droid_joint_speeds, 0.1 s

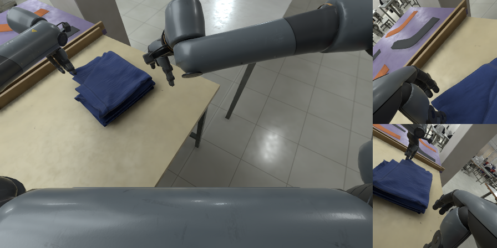R joints 90 49 -86 123 57 -59 70, 503 76 191, -1 0 -100, 82 57 0, 82, tips 16 -3 124, 28 95 125, 6 96 125, -17 96 121. L joints 48 67 -51 71 61 -71 62, 645 498 73, -19 -18 -97, -66 -70 26, 40, tips 17 -19 124, 26 -75 125, 6 -75 125, -15 -75 121. Torso joints 628. Base. Head 0 62. Camera 115 0 564, 47 0 -88, 0 -100 0

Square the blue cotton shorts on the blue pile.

[0.00, 0.00, 0.00, 0.00, 0.00, 0.00, 0.00, 0.14, 0.000, 0.000, 0.000, 0.000, 0.000, 0.000, 0.000, 0.000, 0.000, 0.000, 0.000, 0.000, 0.05, 0.02, 0.03, 0.00, 0.02, -0.07, -0.04, 0.50, 0.000, 0.017, 0.000, 0.001, -0.009, 0.000, 0.000, -0.009, 0.000, -0.001, -0.017, 0.000, 0.000, 0.000, 0.000, 0.00, 0.00, 0.00]
